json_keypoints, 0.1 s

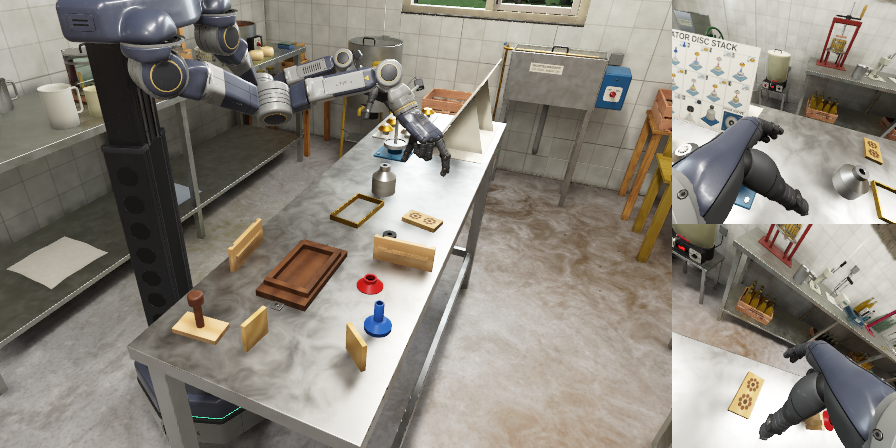R 679 -72 173, 2 -1 -100, 81 -58 2, 96, tips 15 -12 123, 23 106 124, 6 106 125, -10 40 66, -21 39 59. L 579 296 169, 14 -68 -72, -98 -20 0, 96, tips 15 12 123, 21 -106 124, 4 -106 125, -13 -107 122, -28 -104 102. Base. Camera 539 -1188 669, -6 85 -53, 100 8 1
{"right": {"points": [677.6, -70.5, 292.8, 632.3, -38.3, 171.6, 726.6, -105.9, 174.0], "thumb": [15.1, -12.3, 123.0], "index": [23.2, 105.6, 124.3], "middle": [6.1, 106.3, 125.3], "ring": [-10.0, 40.2, 66.2], "little": [-21.0, 38.6, 59.4]}, "left": {"points": [563.0, 377.9, 255.0, 522.3, 284.4, 169.1, 636.1, 307.1, 168.9], "thumb": [15.0, 12.0, 123.1], "index": [21.1, -105.7, 124.2], "middle": [4.0, -106.2, 125.3], "ring": [-12.6, -106.9, 121.5], "little": [-28.1, -104.4, 102.2]}, "base": [0.0, 0.0, 0.000]}

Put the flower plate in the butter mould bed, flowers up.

{"right": {"points": [676.9, -72.8, 293.2, 631.6, -40.4, 172.1, 725.9, -107.9, 174.3], "thumb": [14.9, -12.0, 123.1], "index": [22.6, 105.6, 124.2], "middle": [5.4, 106.3, 125.3], "ring": [-10.1, 40.5, 65.8], "little": [-20.7, 38.6, 59.4]}, "left": {"points": [562.3, 376.3, 255.5, 521.6, 282.9, 169.6, 635.4, 305.6, 169.4]}, "base": [-0.1, -0.2, 0.000]}
